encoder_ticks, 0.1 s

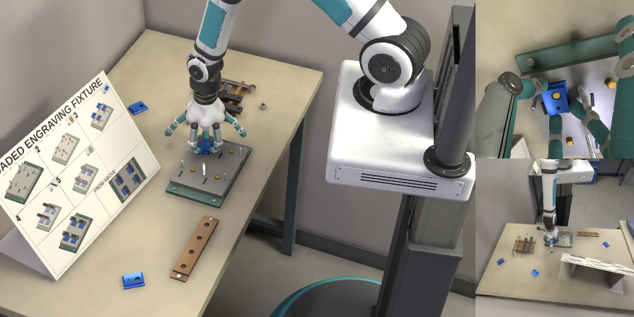R joints 18 52 112 5 15 -125, 491 -134 44, 1 2 -100, -20 98 2, 41, tips 0 -27 147, 99 -32 140, 16 22 146, -17 25 147, -99 -33 139. Torso joints 874. Base. Camera 160 1241 1364, 13 -70 -70, -98 -18 1
2254,2644,3326,2105,2217,629,41,0,-27,147,99,-32,140,16,22,146,-17,25,147,-99,-33,139,874,0,0,2048

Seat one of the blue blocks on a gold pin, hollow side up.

2254,2641,3326,2105,2220,631,45,0,-30,147,99,-32,140,18,25,146,-19,27,147,-100,-33,139,874,0,0,2048
